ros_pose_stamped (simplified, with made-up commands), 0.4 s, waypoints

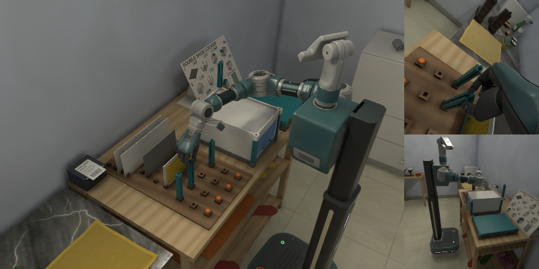R 439 273 938, 0 0 -100, -9 100 0, 7, tips 15 30 124, 16 60 125, 7 44 71, -10 40 64, -21 39 57. Base. Camera -305 1093 2010, 49 -59 -64, -77 -64 0
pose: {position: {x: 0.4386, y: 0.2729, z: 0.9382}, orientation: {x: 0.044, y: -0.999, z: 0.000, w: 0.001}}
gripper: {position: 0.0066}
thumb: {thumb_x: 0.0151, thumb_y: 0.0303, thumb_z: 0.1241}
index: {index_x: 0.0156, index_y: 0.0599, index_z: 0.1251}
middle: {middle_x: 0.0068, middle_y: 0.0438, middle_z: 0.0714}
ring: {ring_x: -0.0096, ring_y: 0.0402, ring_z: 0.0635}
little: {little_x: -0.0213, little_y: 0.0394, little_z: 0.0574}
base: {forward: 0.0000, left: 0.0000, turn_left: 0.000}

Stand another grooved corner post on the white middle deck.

pose: {position: {x: 0.4399, y: 0.2705, z: 0.9849}, orientation: {x: 0.044, y: -0.999, z: 0.000, w: 0.001}}
gripper: {position: 0.0000}
thumb: {thumb_x: 0.0160, thumb_y: 0.0442, thumb_z: 0.1199}
index: {index_x: 0.0175, index_y: 0.0468, index_z: 0.1204}
middle: {middle_x: 0.0068, middle_y: 0.0439, middle_z: 0.0667}
ring: {ring_x: -0.0095, ring_y: 0.0403, ring_z: 0.0589}
little: {little_x: -0.0209, little_y: 0.0395, little_z: 0.0547}
